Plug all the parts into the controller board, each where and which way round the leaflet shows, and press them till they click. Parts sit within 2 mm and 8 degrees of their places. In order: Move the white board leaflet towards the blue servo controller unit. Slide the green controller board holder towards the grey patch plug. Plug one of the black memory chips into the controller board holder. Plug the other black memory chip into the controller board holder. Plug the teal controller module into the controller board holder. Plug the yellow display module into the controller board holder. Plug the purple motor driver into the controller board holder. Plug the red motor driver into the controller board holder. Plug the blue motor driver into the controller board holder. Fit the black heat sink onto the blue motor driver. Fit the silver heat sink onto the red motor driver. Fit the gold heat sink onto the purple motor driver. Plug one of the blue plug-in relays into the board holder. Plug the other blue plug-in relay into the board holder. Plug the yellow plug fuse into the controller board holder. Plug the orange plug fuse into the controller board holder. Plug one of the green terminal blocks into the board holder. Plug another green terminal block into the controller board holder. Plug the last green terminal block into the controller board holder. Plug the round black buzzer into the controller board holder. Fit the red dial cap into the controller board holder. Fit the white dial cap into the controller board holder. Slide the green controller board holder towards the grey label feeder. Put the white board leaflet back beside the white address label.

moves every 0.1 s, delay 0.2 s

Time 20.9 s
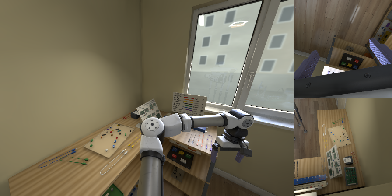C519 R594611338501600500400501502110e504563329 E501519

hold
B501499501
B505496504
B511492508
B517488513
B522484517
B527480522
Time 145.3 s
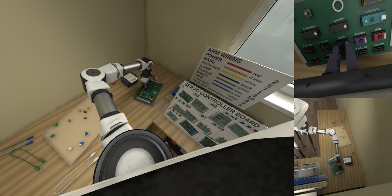C555 R497659391500600501458501409013e442575322 E485555

R500505500
R500505500
R500504500
R500504500
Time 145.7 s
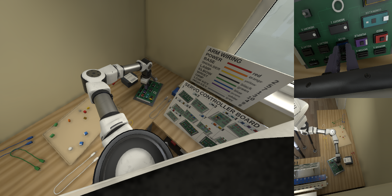C555 R497661390501600501458501409013e442576322 E485555

R500505500
R500506500
hold
hold
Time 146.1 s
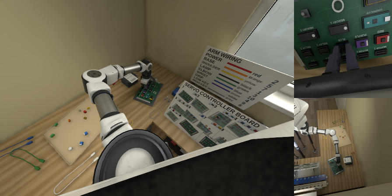C555 R497662391501600501459501409013e443577323 E485555

R500503500
R500500500
R500499500
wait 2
R500499500500500500514
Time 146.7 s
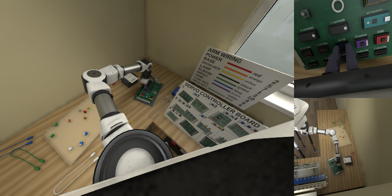C555 R497662390501600501458501409013e443576322 E485555

R500499500500500500507
hold
hold
hold
hold
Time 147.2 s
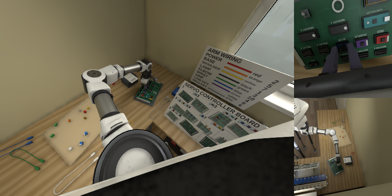C555 R497661390501600501458501409020e443576322 E485555

R500498500
R500494500
R497491499
R491489496500501500500
R481491492500501500506
R469495488500502500500
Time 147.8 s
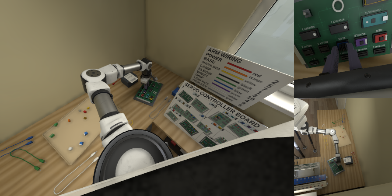C555 R496659390501600501458501409020e441574321 E485555

R456499483499502500500
R445500478499503500500
R438500475500503500500
R435500473500504500500
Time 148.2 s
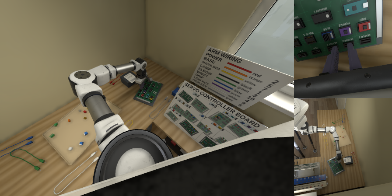C555 R482657385501600500456501410026e430572312 E485555

R433500473500504500500
R433500473500504500500
R433500473500504500500
R433501473499503501500
